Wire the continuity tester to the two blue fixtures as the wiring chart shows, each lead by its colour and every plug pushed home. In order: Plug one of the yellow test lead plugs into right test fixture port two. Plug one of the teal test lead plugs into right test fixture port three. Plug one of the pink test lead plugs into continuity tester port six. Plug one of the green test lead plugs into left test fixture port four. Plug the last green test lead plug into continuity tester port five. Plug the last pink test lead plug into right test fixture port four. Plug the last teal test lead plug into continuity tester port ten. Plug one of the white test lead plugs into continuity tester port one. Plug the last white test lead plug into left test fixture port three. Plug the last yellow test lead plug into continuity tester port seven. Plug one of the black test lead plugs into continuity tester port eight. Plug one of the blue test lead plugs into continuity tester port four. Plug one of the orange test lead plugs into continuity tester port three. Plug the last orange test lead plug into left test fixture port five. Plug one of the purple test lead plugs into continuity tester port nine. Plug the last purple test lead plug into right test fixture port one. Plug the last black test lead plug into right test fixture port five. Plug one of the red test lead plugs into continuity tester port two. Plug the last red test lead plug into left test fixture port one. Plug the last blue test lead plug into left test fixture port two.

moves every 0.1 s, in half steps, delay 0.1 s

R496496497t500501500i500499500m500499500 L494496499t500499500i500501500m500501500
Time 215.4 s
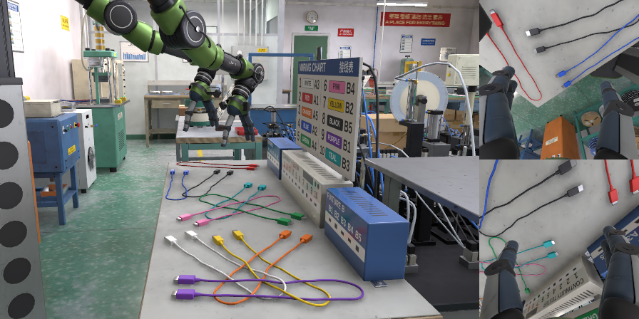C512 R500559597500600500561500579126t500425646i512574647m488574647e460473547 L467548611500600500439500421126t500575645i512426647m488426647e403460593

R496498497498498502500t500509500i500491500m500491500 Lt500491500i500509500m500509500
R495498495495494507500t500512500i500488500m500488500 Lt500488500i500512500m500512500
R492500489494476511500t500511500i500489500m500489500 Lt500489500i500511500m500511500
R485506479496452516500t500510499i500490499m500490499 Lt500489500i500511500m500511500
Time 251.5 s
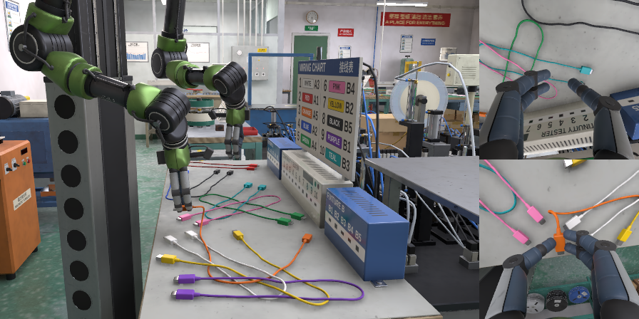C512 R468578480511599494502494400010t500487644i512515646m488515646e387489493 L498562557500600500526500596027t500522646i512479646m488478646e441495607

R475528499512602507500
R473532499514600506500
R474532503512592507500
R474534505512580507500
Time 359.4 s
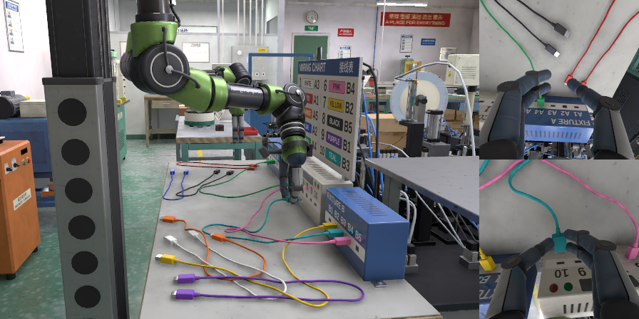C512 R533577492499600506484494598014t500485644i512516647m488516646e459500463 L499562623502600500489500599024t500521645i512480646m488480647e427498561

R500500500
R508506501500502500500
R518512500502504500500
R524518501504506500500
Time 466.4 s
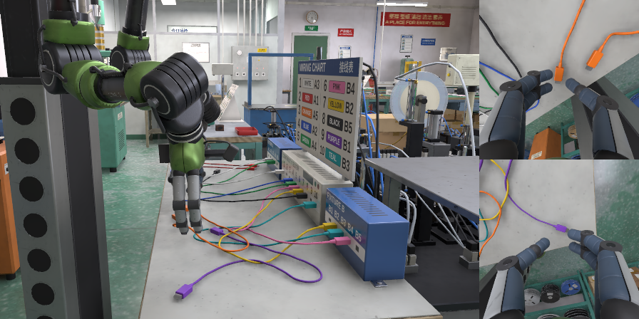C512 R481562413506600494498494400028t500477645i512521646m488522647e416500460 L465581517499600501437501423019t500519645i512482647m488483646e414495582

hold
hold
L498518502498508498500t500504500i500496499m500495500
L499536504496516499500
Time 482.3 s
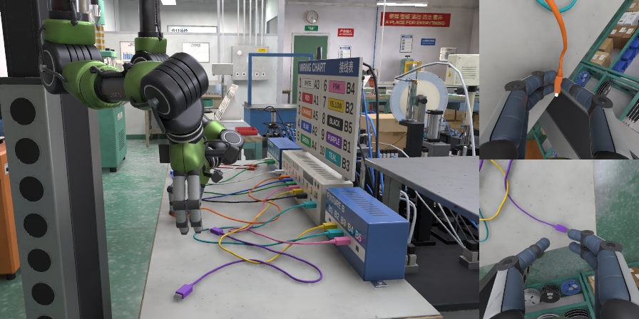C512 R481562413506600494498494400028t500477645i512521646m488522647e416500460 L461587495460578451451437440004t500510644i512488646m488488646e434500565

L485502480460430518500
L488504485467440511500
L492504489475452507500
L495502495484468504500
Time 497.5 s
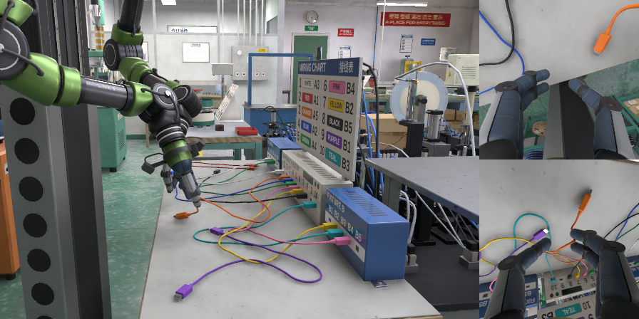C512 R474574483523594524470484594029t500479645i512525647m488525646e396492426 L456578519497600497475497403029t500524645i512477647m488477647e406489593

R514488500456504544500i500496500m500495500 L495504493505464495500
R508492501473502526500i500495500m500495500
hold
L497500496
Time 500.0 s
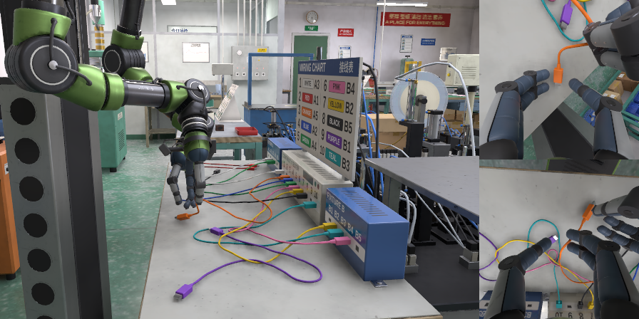C512 R476573482500600500473500596023t500480645i512519647m488519646e410498441 L466583501505585447449456426029t500524645i512477647m488477647e410495578

L501508492516498502500
L500514484529496502500
L501522478529498502500
L501530476522498501500
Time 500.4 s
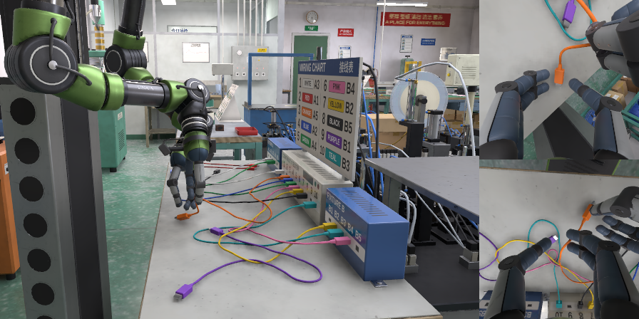C512 R476573482500600500473500596023t500480645i512519647m488519646e410498441 L466584500504588453450461422029t500524645i512477647m488477647e412495580

L501532480
L502528486
L499518492
hold
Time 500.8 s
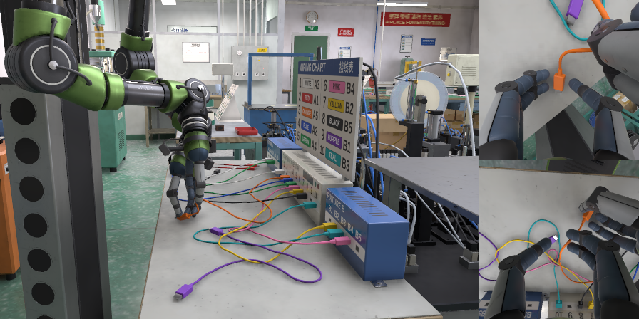C512 R476573482500600500473500596023t500480645i512519647m488519646e410498441 L466589497504592462451469418029t500524645i512477647m488477647e418496580

L498506498
Lm500497501
L498504500500500500500
Lm500496502
L498502500498498498500m500495502
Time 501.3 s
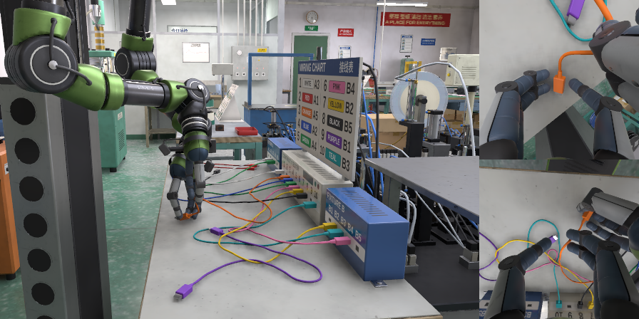C512 R476573482500600500473500596023t500480645i512519647m488519646e410498441 L467590496505593463451469418028t500524645i512477647m488480645e419496580

L498502502485496492500
L497500506474494485500m500494502
L499500506476494485500m500494503
Lm500493503
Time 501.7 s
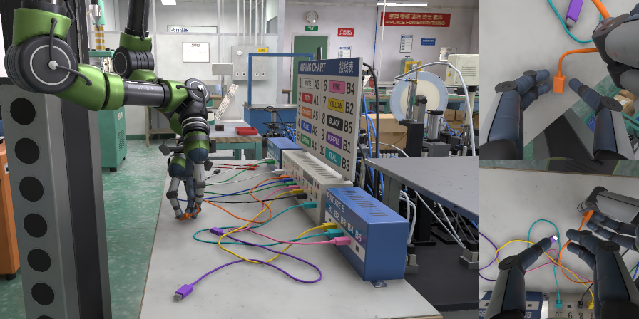C512 R476573482500600500473500596023t500480645i512519647m488519646e410498441 L466589496509589456451465420028t500524645i512477647m488480645e417496581

Lm500492503
L500504500495500497500
Lm500491503
Lm500490503
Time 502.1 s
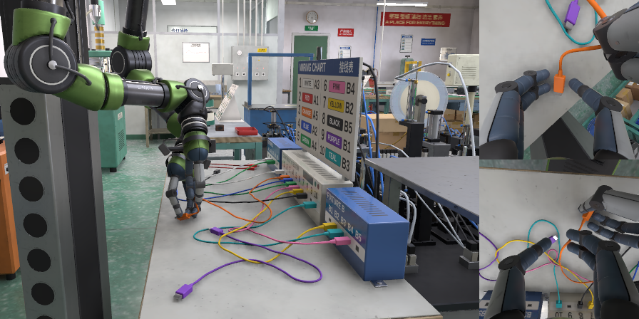C512 R476573482500600500473500596023t500480645i512519647m488519646e410498441 L466589497513587452451463421028t500524645i512477647m488480646e415495581

R500500500
Lt500496500i500504500m500498502
Li500505500m500502501
Lt500495500i500505500m500503501
L500502498t500495500i500505500m500503501
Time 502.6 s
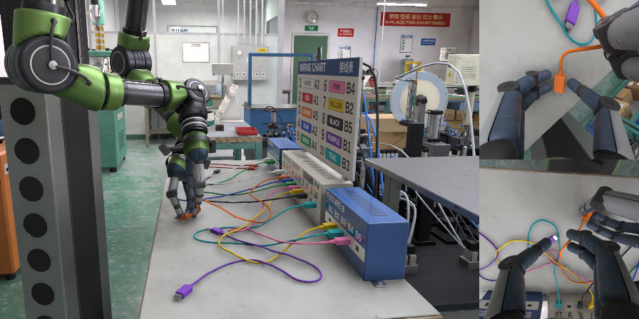C512 R476573482500600500473500596023t500480645i512519647m488519646e410498441 L467589497513587452451463421022t500521645i512481647m488483646e415495581

Lt500495500i500505500m500503501
Lt500495500i500505500m500503501
Lt500501500i500505500m500499501
Lt500494498i500504499m500503499
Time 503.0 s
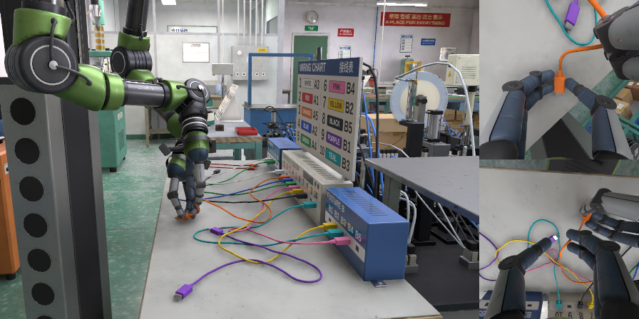C512 R476573482500600500473500596023t500480645i512519647m488519646e410498441 L467589497513586451451463421014t500517646i512485647m488486647e415495581

Lt500482492i500512495m500512495
Lt500472485i500519490m500519491
Lt500472484i500522489m500522490
Lt500473485i500522489m500522489
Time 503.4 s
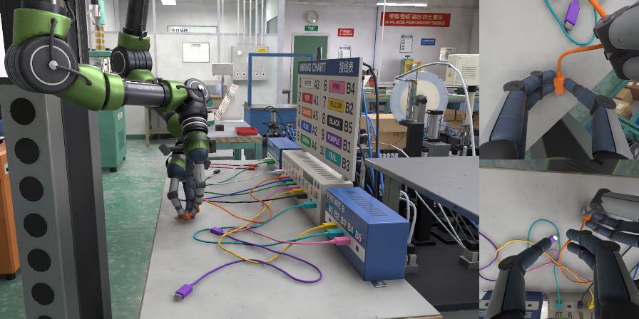C512 R476573482500600500473500596023t500480645i512519647m488519646e410498441 L467589497513586451451463421008t500513644i512488646m488487646e415495581

Lm500522490
hold
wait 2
R500504498514500502500t500491500i500509500m500509500
R500510498531500504500t500490500i500510500m500510500
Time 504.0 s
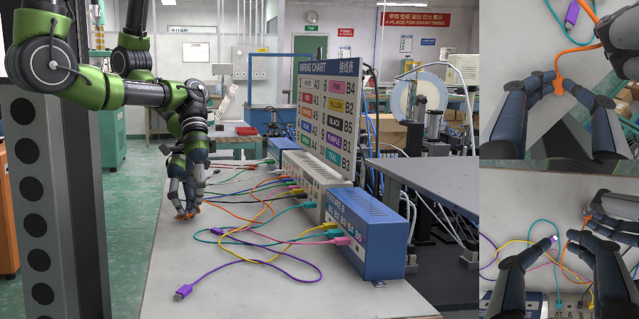C512 R476573482500600501473499596026t500478645i512521647m488521646e410498441 L467589497513586451451463421008t500513643i512488646m488487646e415495581

R497514496547500506500t500492500
R498516498555500507500
R498514498560500508500
R500510500559502506500
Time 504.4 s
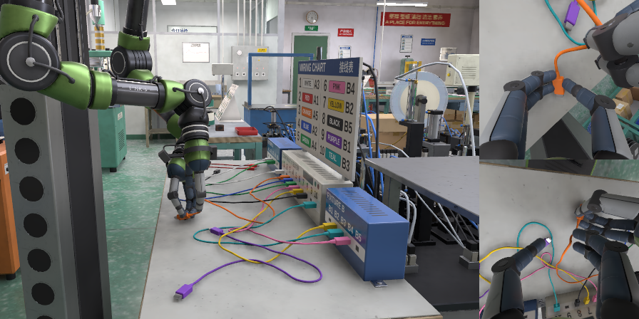C512 R476575482496597525474475593042t500470645i512529647m488529646e404497440 L467589497513586451451463421008t500513643i512488646m488487646e415495581

R500496502551502503500
R500484500538502501500
R503466494524500501500
R502454484512500500500
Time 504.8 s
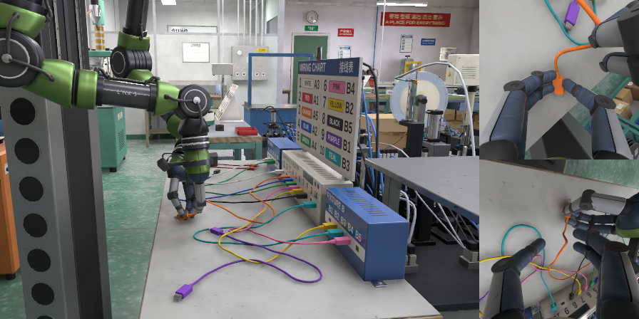C512 R476575483494587550475451583042t500470645i512529647m488529646e396496444 L467589497513586451451463421008t500513643i512488646m488487646e415495581

R502446469500500500500
R503444461494500499500
R504458469
R502476482
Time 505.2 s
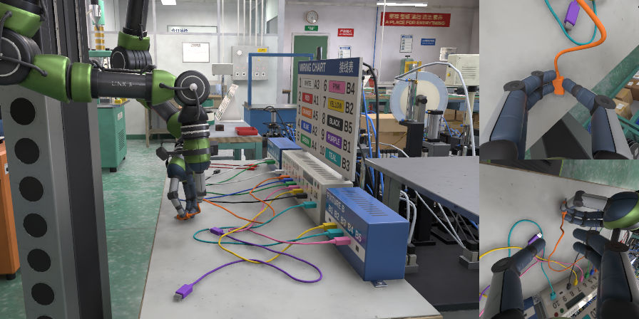C512 R476566478494586551475450583042t500470645i512529647m488529646e393495446 L467589497513586451451463421008t500513643i512488646m488487646e415495581

hold
hold
hold
hold
L498490500
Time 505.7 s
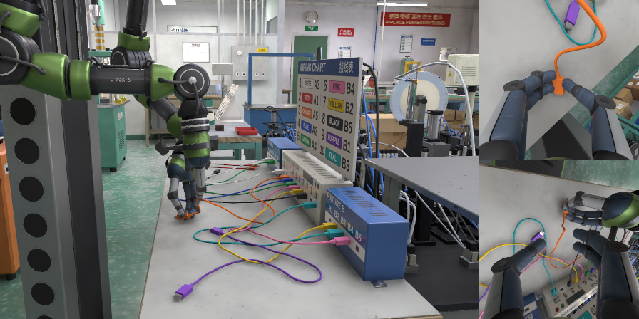C512 R477564477494587550475451583042t500470645i512529647m488529646e392495447 L467589497513586451451463421008t500513643i512488646m488487646e415495581

L498478500
L498464500
L500452502500502500500
L503446508501508496500
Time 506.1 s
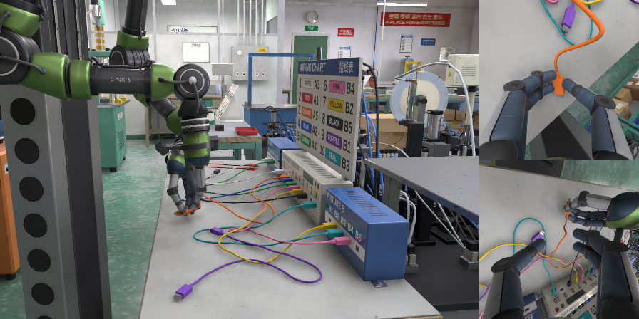C512 R477564477494587550475451583042t500470645i512529647m488529646e392495447 L467586497513586451451463421008t500513643i512488646m488487646e414495582

L506446515505516489500
L514454526509530475500
L519464538513544462500
L523472549518558451500
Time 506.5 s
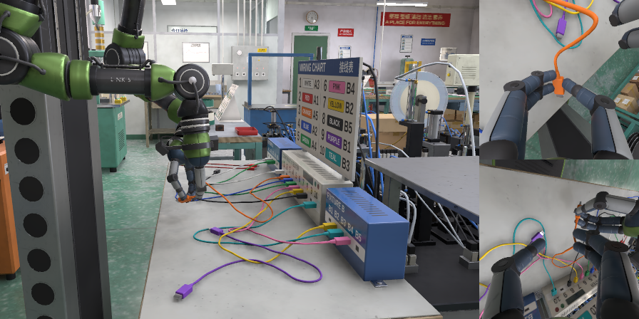C512 R477564477494587550475451583042t500470645i512529647m488529646e392495447 L468578499515587452440469426008t500513643i512488646m488487646e410493584

L524480559521568447500
L525486567525576446500
L528490575527580450500
L536492586532584453500
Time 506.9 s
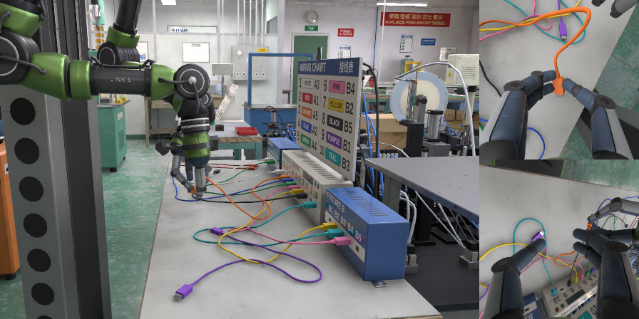C512 R477564477494587550475451583042t500470645i512529647m488529646e392495447 L472574509523586454412498452008t500513643i512488646m488487646e405492581

L545494597535584459500
L558494613539584462500
L566492628540584468500
R500500500 L572486642541580472500
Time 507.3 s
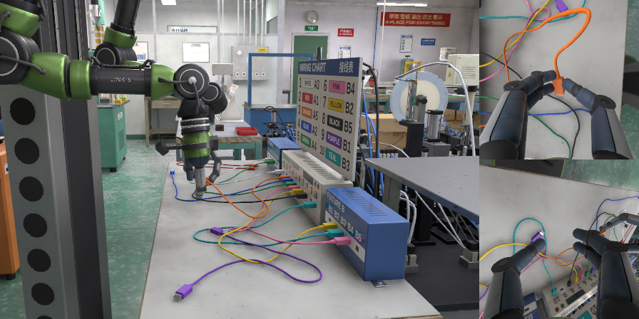C512 R476564477494587550475451583042t500470645i512529647m488529646e392495447 L480573524524588459403526498008t500513643i512488646m488487646e405493574

L573480652537576479500
L572474656536570483500
L570470658534566485500
L570470658535560489500
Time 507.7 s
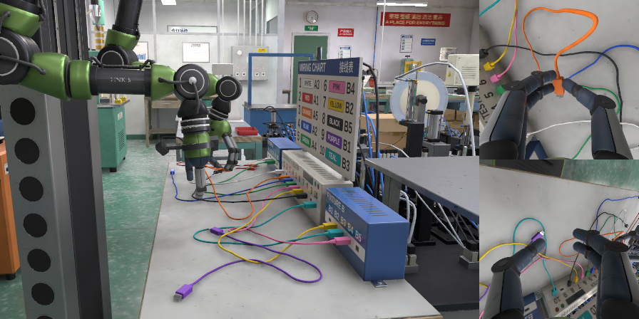C512 R477565477494587550475451583042t500470645i512529647m488529646e392495447 L491570548520592467416534543008t500513643i512488646m488487646e410496565

L572470658535558491500
L576474657535558493500
L580480655537560493500
L585494652536568495500
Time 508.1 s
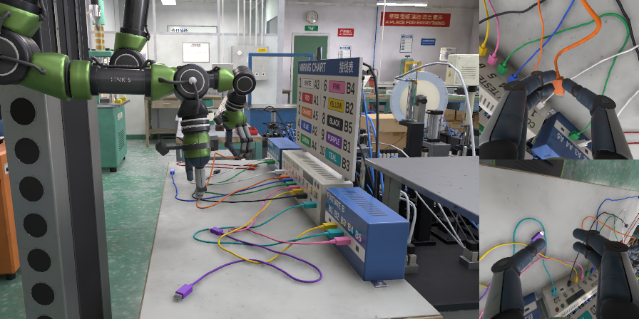C512 R477565477494587550475451583042t500470645i512529647m488529646e392495447 L503566573517596477437528572008t500513643i512488646m488487646e419498560

L586510646534576495500
L572532629528580500500
L553548610522578501500
L531558581512566502500
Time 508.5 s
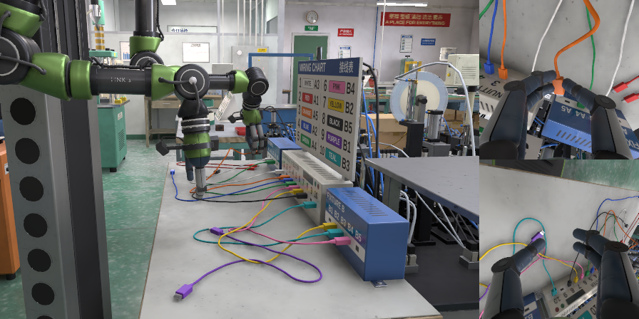C512 R477565477494587550475451583042t500470645i512529647m488529646e392495447 L515569595511599487471516594008t500513643i512488646m488487646e431500560

L516556556506550501500
L507540533502530500500
hold
hold
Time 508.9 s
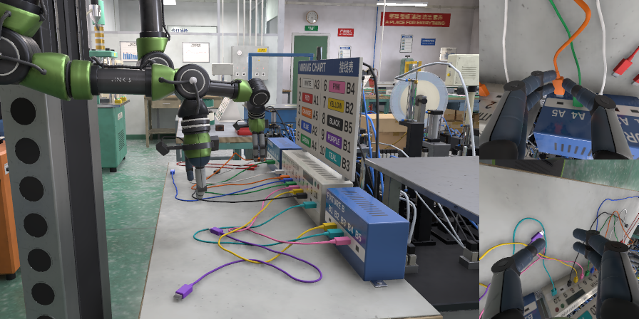C512 R477565477494587550475451583042t500470645i512529647m488529646e392495447 L518577605506599488496512599008t500513643i512488646m488487646e437500562

hold
hold
hold
L504504499498504498500
L512510502496508499500
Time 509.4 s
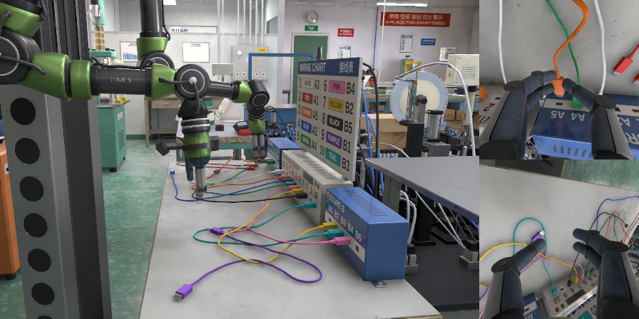C512 R477565477494587550475451583042t500470645i512529647m488529646e392495447 L518577605507599488498512599008t500513643i512488646m488487646e437500562

L521514503492512499500
L527516504492514499500
L527516504492514499500
L525512505494512499500
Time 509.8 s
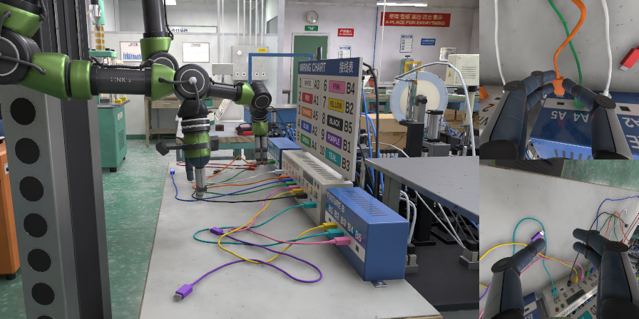C512 R477565477494587550475451583042t500470645i512529647m488529646e392495447 L522580605506599484504516599008t500513643i512488646m488487646e440500563

L519508504
L514502502
L514500502
L516498502
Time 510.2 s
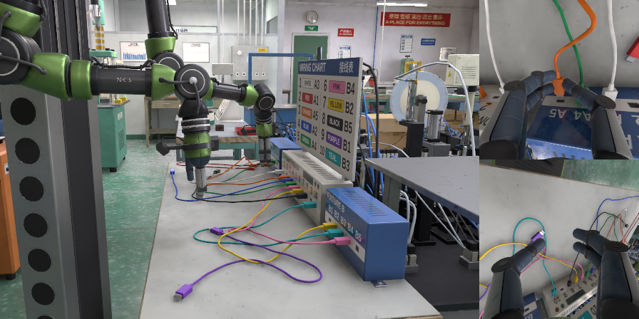C512 R477565477494587550475451583042t500470645i512529647m488529646e392495447 L525581606505598481508518598008t500512643i512488646m488486646e444500565

L518498502
L521498503
L514502502
L510500503
